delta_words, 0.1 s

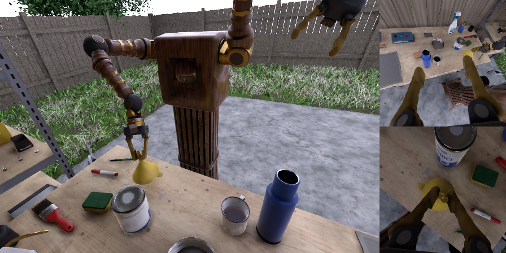R -224 444 520, 5 88 -48, -100 7 2, 16. L 310 57 475, -62 65 -45, -77 -38 51, 84. Camera 590, -3 52 85, 100 6 0

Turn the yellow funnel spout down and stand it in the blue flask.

R right 23 up 19 near 15 tipaway 3 cw 2 tipright 10 close 8 L left 19 down 24 near 7 tipaway 7 ccw 4 tipleft 7 close 4
